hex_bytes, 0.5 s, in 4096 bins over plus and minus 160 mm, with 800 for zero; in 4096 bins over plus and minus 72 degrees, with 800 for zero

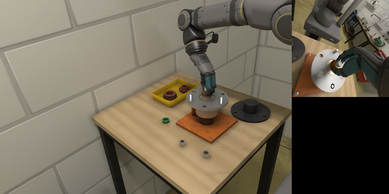R 143 373 630, 0 100 0, 15 0 -99, 20, tips 13 23 104, 20 56 105, 5 55 104. Base. Camera 504, -6 51 86, 99 12 0

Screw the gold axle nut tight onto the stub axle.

8058047FD806800E9BF448038337F27FF7D37F38007D67FB800800800
